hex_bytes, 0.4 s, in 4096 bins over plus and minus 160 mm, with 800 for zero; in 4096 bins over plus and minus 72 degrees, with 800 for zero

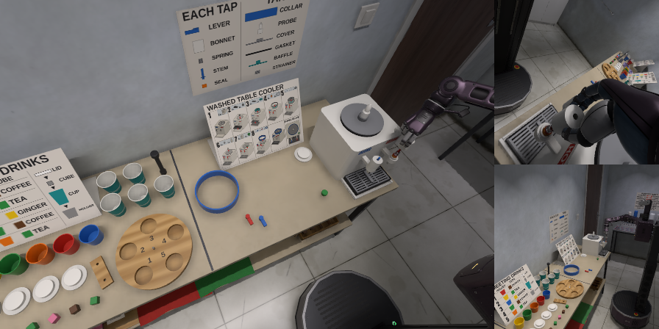R 586 718 559, 1 100 -1, -77 0 -64, 28, tips 12 18 104, 21 59 105, 6 59 105, -8 36 47, -18 35 43. Base. Camera 988, 2 85 53, 100 -2 0

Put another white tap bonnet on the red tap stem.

7F880687C80B7F47FFD49800800800800800800800800800800800800800800800800800800
